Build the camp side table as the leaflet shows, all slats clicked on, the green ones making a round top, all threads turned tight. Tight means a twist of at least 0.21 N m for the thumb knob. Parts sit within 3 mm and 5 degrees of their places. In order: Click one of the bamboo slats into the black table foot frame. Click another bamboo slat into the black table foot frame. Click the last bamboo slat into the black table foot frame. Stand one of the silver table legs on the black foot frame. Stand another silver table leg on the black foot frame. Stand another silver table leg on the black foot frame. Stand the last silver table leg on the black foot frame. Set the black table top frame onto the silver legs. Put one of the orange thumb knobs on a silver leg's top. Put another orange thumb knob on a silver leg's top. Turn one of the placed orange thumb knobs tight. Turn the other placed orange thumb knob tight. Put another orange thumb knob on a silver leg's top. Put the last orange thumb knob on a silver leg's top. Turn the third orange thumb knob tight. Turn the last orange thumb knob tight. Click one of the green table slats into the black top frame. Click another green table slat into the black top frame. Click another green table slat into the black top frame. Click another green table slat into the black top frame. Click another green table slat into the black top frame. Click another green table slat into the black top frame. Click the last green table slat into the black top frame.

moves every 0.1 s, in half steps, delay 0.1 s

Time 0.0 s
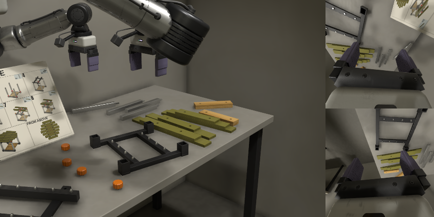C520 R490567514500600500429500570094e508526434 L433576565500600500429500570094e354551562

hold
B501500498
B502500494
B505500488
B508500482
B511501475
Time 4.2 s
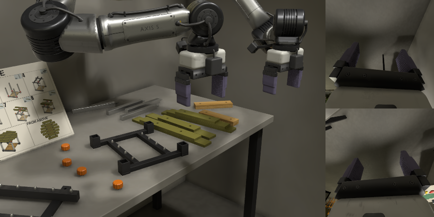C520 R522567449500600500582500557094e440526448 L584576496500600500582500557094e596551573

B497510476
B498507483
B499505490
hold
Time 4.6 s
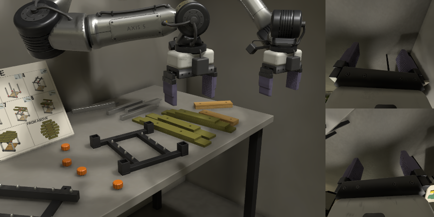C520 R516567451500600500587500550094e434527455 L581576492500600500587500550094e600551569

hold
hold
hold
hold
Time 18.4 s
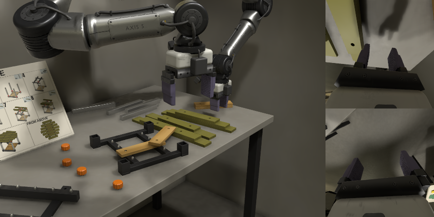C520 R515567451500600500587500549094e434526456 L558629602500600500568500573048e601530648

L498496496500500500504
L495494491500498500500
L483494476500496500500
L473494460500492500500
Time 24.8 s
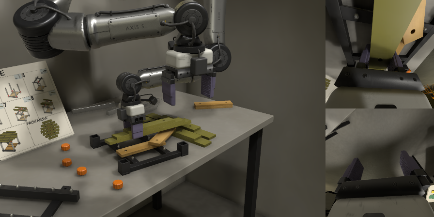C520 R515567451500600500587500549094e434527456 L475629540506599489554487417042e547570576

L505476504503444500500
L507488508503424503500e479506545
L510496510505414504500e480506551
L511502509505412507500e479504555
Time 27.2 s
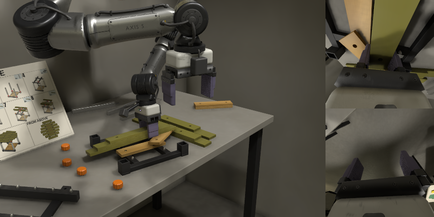C520 R515567451500600500587500549094e434526456 L489633548508599489448514584042e509558625

hold
hold
hold
hold
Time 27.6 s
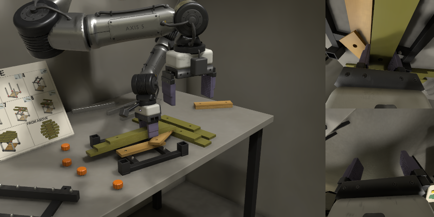C520 R515567451500600500587500549094e434527456 L489633548508599489448514584042e509558625

L503522503504500498500
L503528503507500495500
L505534504509500492500
L506538505513500490500
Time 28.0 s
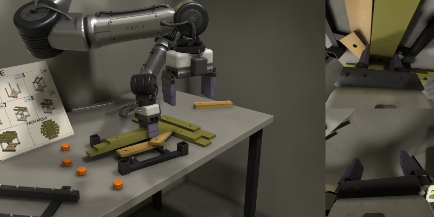C520 R515567451500600500587500549094e434526456 L489633548510599489448515584042e509558625

L506536505
L506536505511502499510
L506536505510502500505
hold
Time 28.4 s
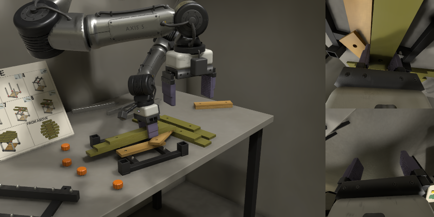C520 R515567451500600500587500549094e434527456 L489633548514599491448515584042e507558624

hold
L510534500
L506528502511502512500
L505522504515502520500e517514485
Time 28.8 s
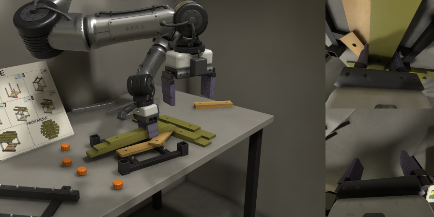C520 R515567451500600500587500549094e434527456 L489633548515599491448515584047e507558624

L503518503517504524500
L500514503517504524477
L490516497e516514477
L472518490e520520465
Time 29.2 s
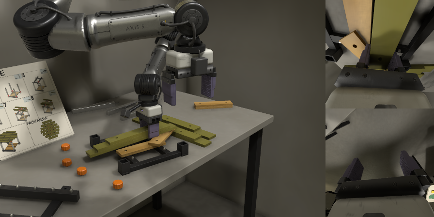C520 R515567450500600500587500549094e434527456 L489632547501600498447503585042e509559623

L448518476505502507500e521524448
L432518463e516526433
L437518467e514522434
L450518475e515518446
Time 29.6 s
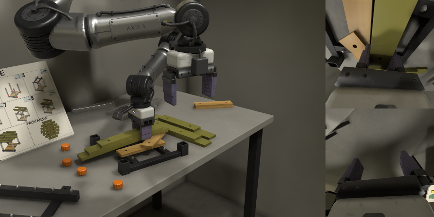C520 R516567451500600500587500549094e434526456 L481632542502600499447502584042e512563616

L470518489e512512466
Le508508481
L489522501
L489528501
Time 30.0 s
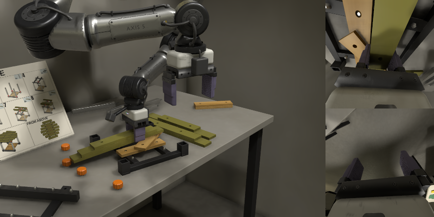C520 R516567451500600500587500549094e434527456 L477632540501600499447502585042e514565610

L489538501e509508482
L489546501505504507500e517512475
L489552501
L494500495502500501500
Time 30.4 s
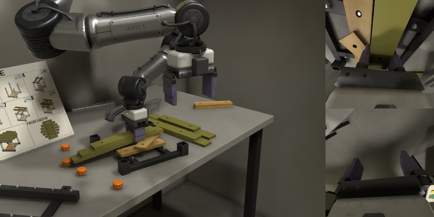C520 R516567451500600500587500549094e434526456 L477632540503600497446504584042e515565609

hold
L495500496
hold
hold
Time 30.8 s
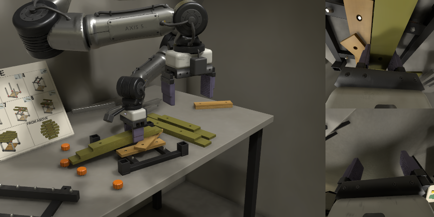C520 R515567450500600500587500549094e434527456 L476632539503600498446503584042e514565609

L502500501499500502500
hold
L500498500
L500494500
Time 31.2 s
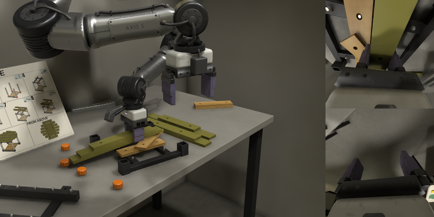C520 R515567451500600500587500549094e434526456 L476632539502600497446503584042e515565609

L498484499
L500472500
L499462502
L500452500
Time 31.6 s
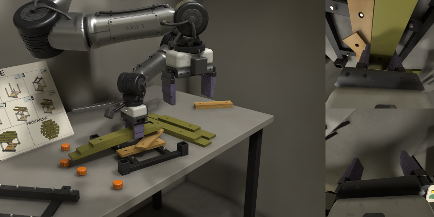C520 R515567451500600500587500549094e434526456 L476628540502600497446503584042e514565610

L498454499
L498466499
L500480500
hold
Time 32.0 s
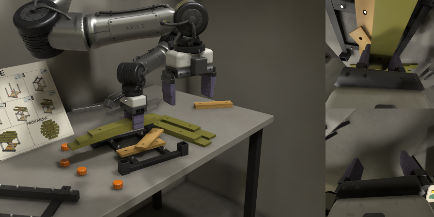C520 R515567451500600500587500549094e434526456 L476620540502600498446503584042e513564613

hold
hold
hold
L509496508499506502500
L525492517500514503500
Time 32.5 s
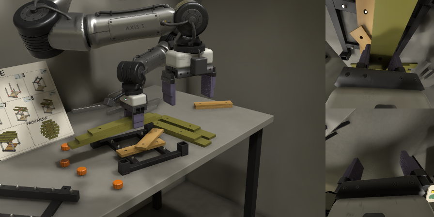C520 R515567451500600500587500549094e434527456 L476620540502600498446503584042e513564613

L549488535502524504500
L569488545505534504500e575510540
L583494554503540503500e596510544
L589502556500542503500e607504545
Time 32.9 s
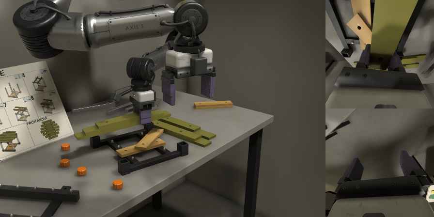C520 R515567451500600500587500549094e434526456 L485618546500600499460501592042e522565619

L589508559500542503500e609498547
L589510559500544503500e611490543
L589510556500544503500e612484539
L589510556499542502500e615476536
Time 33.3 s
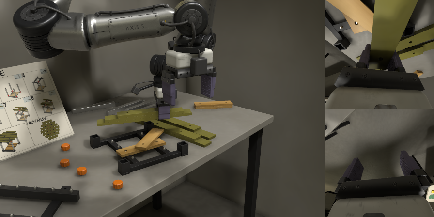C520 R515567451500600500587500549094e434526456 L503619558498600499490500599042e544565629

L590510557499542502500e615468533
L590510560500542503500e614460530
L589508559502544501500e611454525
L590508557502544501500e606448521
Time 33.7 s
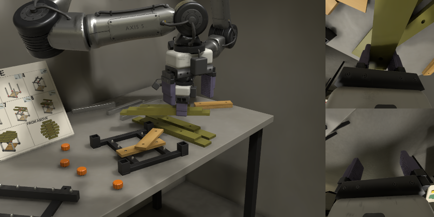C520 R515567451500600500587500549094e434526456 L521621569497600500521501598042e568558636

L590508557500542503500e604440517
L589510556502540504500
L578516550502536501500
L561526542502530501500
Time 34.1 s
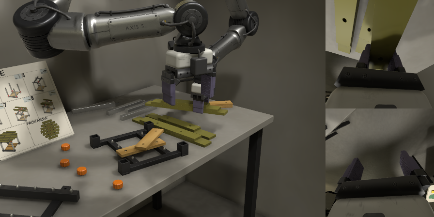C520 R515567451500600500587500549094e434526456 L537622580496600501546501589042e589547640

L536538526502518501500
L518548512502510501500
L504548501
L500542500
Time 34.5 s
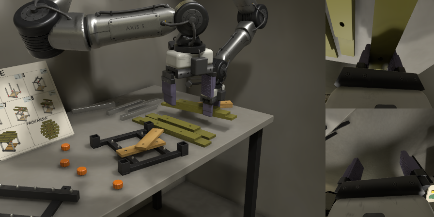C520 R515567451500600500587500549094e434526456 L548630587496600503562501579042e595542640

L499526502
L499512502
L500504500
hold
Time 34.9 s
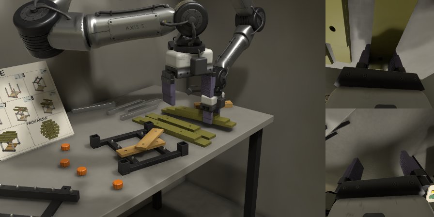C520 R515567451500600500587500549094e434526456 L548636587496600503562501578042e593545639

hold
hold
L500502500
L500506500
L500512500
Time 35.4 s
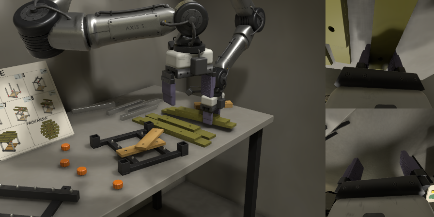C520 R515567451500600500587500549094e434526456 L548637587496600503562501578042e593545639

L500516500
L500516500
L500512500500500500510e502504491
hold
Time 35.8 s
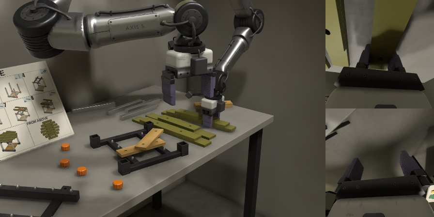C520 R515567451500600500587500549094e434526456 L548640587495600503562500578042e592546638

hold
hold
hold
hold
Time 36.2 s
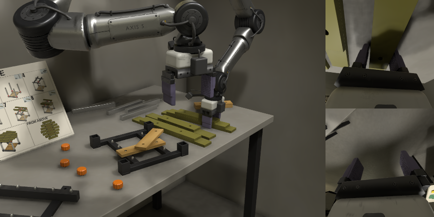C520 R515567451500600500587500549094e434526456 L548641587495600503562501578052e592546637

hold
hold
R497498507500502500462 L500480500
R494500521500504500500 L500456500
R484512549500514500500 L502426501
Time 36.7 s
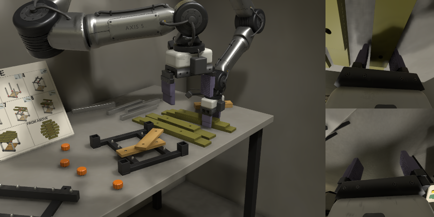C520 R515567451500600500588500548094e434526456 L548638587496600503562501578052e593546638

R477528576500522500500 L500408500
R469542599500528497500 L500412500498500496500
R467550607500528497500 L499430502497500495500
R466552609500528500500 L500454500497500495500
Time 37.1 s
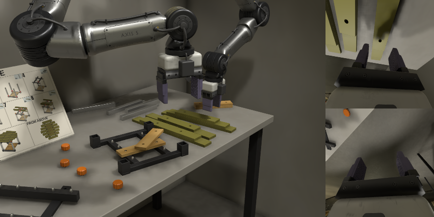C520 R510573467501600499594499534073e429532460 L549621587497600502562500578052e598540641

R466550609500528500500 L503472500498500496500
R469548609500528500500e477546551 L501488498498500496500
R467548612500528500500e479546555 L500494500
R469546611500528500500e481548559
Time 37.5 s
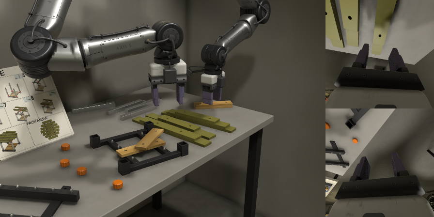C520 R503583490501600499599499514056e424543471 L549616587500600500562500578052e599537643

R471546613500528497500e480550566
R471546613500528497500
R469548611500528500500
R471552610500528500500
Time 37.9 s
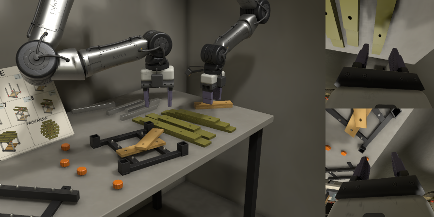C520 R497593513502600498600498494056e420552484 L549616587500600500562500578052e599537643

R473558607498528499500e482536580
R474566600498528499500
R478576588500526500500
R484586564500522500500
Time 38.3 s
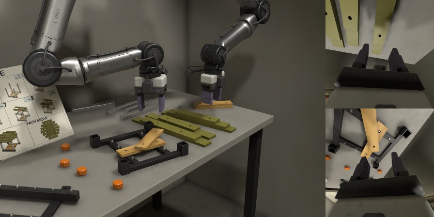C520 R491605534502600497597497474056e416560501 L549616587500600500562500578052e599537643

R490586541500514500500e493512541
R495566519500508500500e499506517
R499540504 L500500497
R500518500
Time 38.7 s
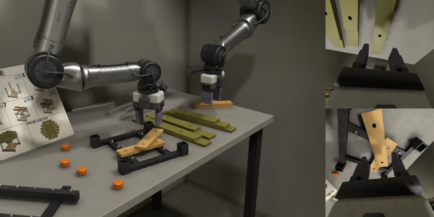C520 R489620541501600497594498465056e414563511 L549616587500600500562500578052e599537643

hold
hold
hold
R500514500
R500530500501500498500
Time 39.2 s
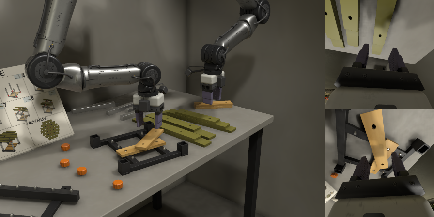C520 R489622541501600497594498465056e414563511 L549616587500600500562500578052e599537643

R500548500
R500554500
R500544500500498500500
R500528500e507502498
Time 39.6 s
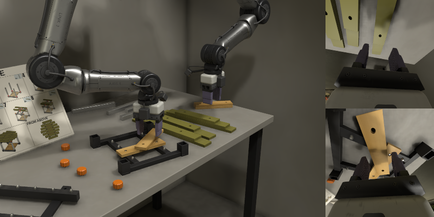C520 R489630541502600497594497465056e415564512 L549616587500600500562500578052e599537643

R500512500
hold
hold
R500500500500500500476
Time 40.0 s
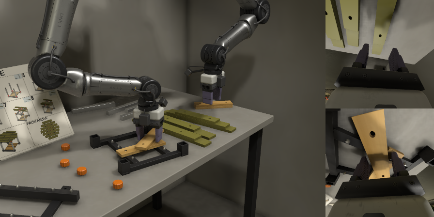C520 R489634541502600497594497466056e416564512 L549616587500600500562500578052e599537643

R500500500
hold
hold
hold
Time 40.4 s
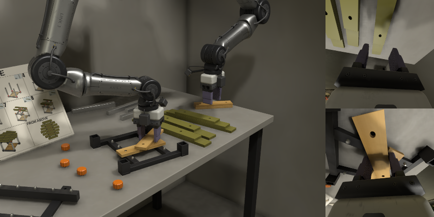C520 R489634541502600497594497466042e416565512 L549616587500600500562500578052e599537643

hold
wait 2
R500488500 L501500508500494500500
R501476498500502500500 L502502520500486500500
R500470490502514501500 L502508548500474500500e503474525
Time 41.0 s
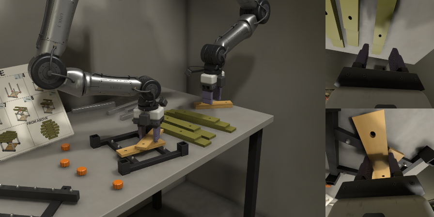C520 R489633541502600497594497466041e416564512 L549616587500600500561500579052e599537644

R502470478503528503500 L505516573500464500500
R504478454507544508500 L511520598500456500500
R503488433508556512500e499496489 L515520609500454500500
R501492419511562512500e498494483 L518518615500454500500
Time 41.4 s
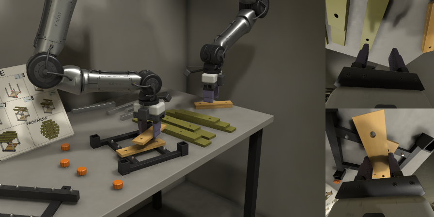C520 R489628538500600499589499454041e414564512 L549618598500600500545500589052e599530651

R500494418512560510500e494494485 L522514613500456500500
R496502435509548508500e493496492 L525508615500456500500
R495510458506532505500 L526504611500458500500
R498514480503518503500 L526508598500462500500
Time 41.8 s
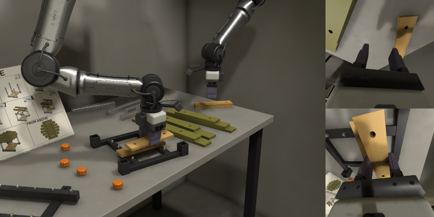C520 R489627521494599509559511420041e413563510 L554622624500600500510500599052e599517659

R499512492 L523514577500472500500
R500510500 L515520545500484500500
R500508500 L508520519
hold
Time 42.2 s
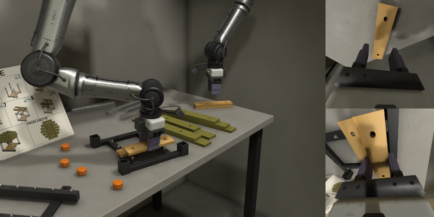C520 R489629519493599511552513416041e413563510 L558624641500600500489500599052e598510664

R498504499 L501504498
L500500500
hold
hold
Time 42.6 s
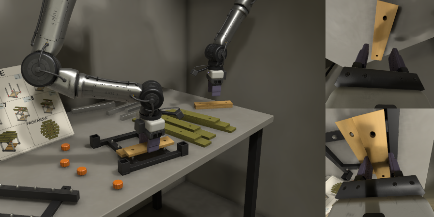C520 R489630519493599511553513416041e413563510 L559626641500600500489500599052e598511664

hold
R500506500 L498514499
R500514500498498499500 L498532499
R500520500 L496548499e477538497
R500522500 L496554499501498498500e474542494
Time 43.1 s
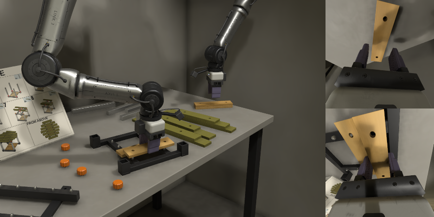C520 R489632519493599511553513416041e414563510 L559629641500600500489500599052e596513664

R500518500 L498546499e478536495
R500512500 L500530500500500500500e487522497
Le496508499
hold
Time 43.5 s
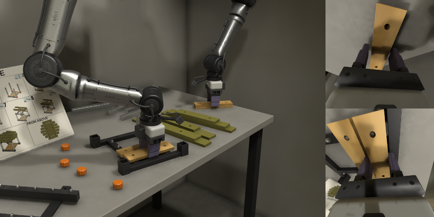C520 R489635519494599510553512416041e414564511 L558638641500600500489500599052e592520663

hold
R500502500502500501510 L500500500500500500480
R500502500502500501506
hold
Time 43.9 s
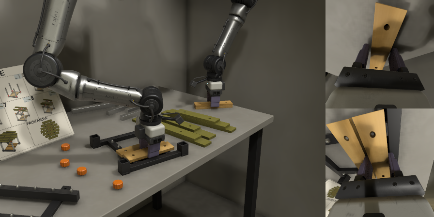C520 R489635519494599510553512416041e414564511 L558638641500600500489500599052e591521663

R500502500
hold
hold
R500498500498500499500
R500494500493500497500
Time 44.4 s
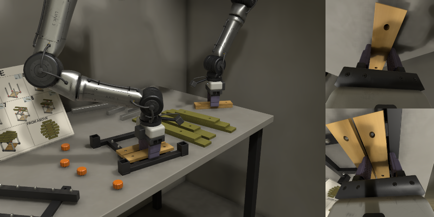C520 R489636519493599511553512416047e415564511 L558638641500600500489500599041e591521663

R499490502488500493500
R499488502486500492500
R499486502486500492500
hold
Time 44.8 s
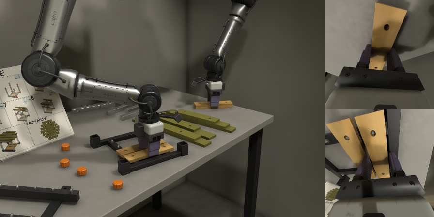C520 R489634519497600505554506416047e412563512 L558638641500600500489500599041e591521663

R500496500497500497500
hold
R500500500498500499477
hold
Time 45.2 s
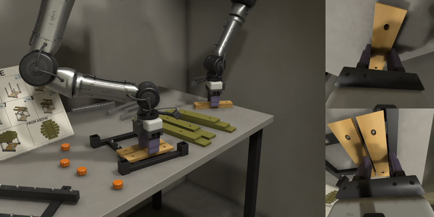C520 R489633519500600500554500416047e411563513 L558638641500600500489500599041e591521663

hold
hold
hold
hold
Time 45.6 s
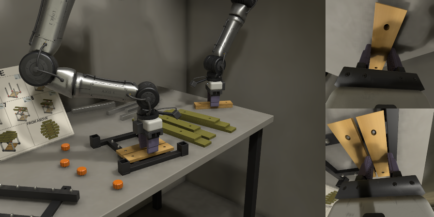C520 R489633519501600499554499416033e411563513 L558638641500600500489500599041e591521663

hold
hold
R500502500
R502506501
R502514501
